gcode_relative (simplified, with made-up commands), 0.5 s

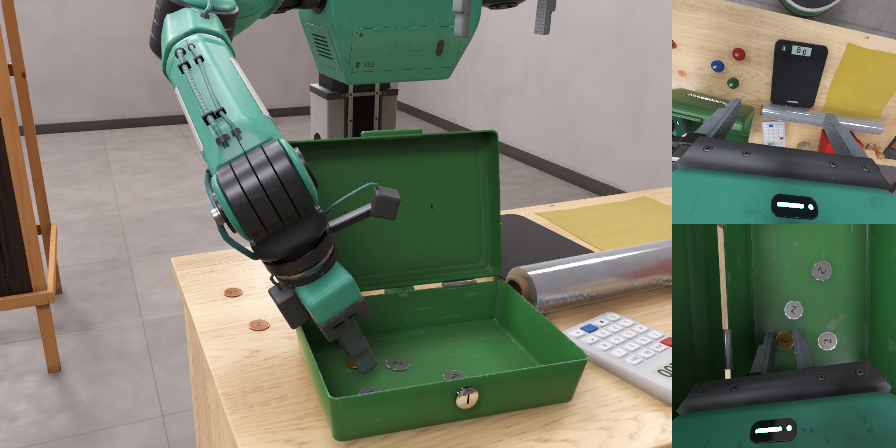R 766 -367 19, -2 44 -90, 100 2 -2, 23. L 571 -89 320, 0 0 -100, 0 100 0, 110. Camera 1283 -595 383, -87 34 -37, 36 93 1

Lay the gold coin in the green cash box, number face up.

T1 G91 G1 X-0.6 Y-1.4 Z7.3 A0.0 B0.0 C0.0 S36.1
